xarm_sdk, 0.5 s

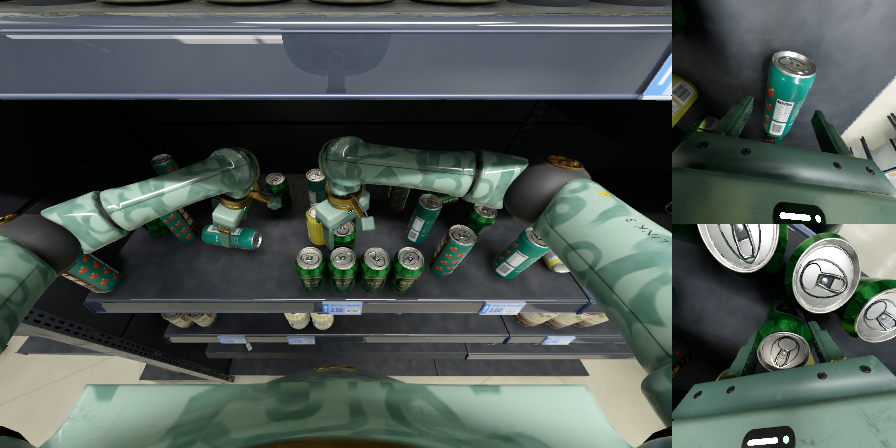R 413 -14 93, 0 0 -100, -64 77 0, 65. L 454 263 69, 6 34 -94, -99 16 0, 82. Base. Head 0 50. Camera 89 0 524, 64 0 -77, 0 -100 0
right.set_servo_cartesian([413.0, -14.2, 93.5, -179.9, 0.1, -140.1])
right.set_gripper_position(505)
left.set_servo_cartesian([454.0, 263.5, 68.6, -180.0, 20.2, -99.3])
left.set_gripper_position(636)
base.move(0.0, 0.0, 0.0)
head.move(0.0, 50.0)

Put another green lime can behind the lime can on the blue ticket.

right.set_servo_cartesian([410.9, -14.3, 79.4, -179.9, 0.0, -140.1])
right.set_gripper_position(425)
left.set_servo_cartesian([453.7, 263.6, 26.7, -179.8, 20.3, -99.2])
base.move(-0.1, 0.1, 0.0)
head.move(-0.1, 50.0)
